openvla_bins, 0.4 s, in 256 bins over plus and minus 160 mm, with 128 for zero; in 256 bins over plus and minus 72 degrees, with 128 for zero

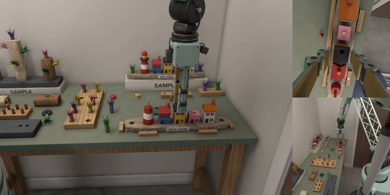R 129 20 898, 0 89 46, 5 46 -89, 54. Base. Camera 544, -1 -89 -46

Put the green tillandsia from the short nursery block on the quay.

138 101 129 128 131 128 78 128 128 128
